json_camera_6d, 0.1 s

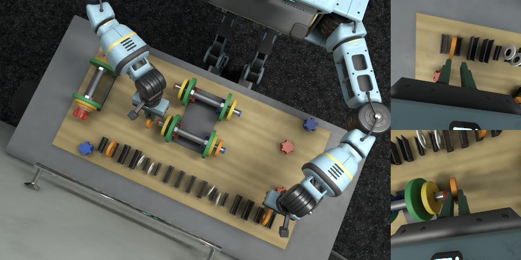R -159 -48 1062, -13 42 90, -91 -40 5, 11. L 261 270 1019, -12 35 93, -89 -46 6, 22. Base. Camera 1160, -1 -12 -99
{"right": {"position": [-0.159, -0.048, 1.062], "rotation": [-0.384, 0.815, -0.435, -0.914, -0.403, 0.052], "gripper": 0.011}, "left": {"position": [0.261, 0.270, 1.019], "rotation": [-0.447, 0.814, -0.370, -0.886, -0.460, 0.058], "gripper": 0.022}, "base": [0.000, 0.000, 0.000]}

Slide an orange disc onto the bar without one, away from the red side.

{"right": {"position": [-0.149, -0.049, 1.064], "rotation": [-0.384, 0.815, -0.434, -0.914, -0.402, 0.053], "gripper": 0.000}, "left": {"position": [0.263, 0.290, 1.024], "rotation": [-0.456, 0.811, -0.367, -0.882, -0.466, 0.068], "gripper": 0.022}, "base": [0.000, 0.000, 0.000]}
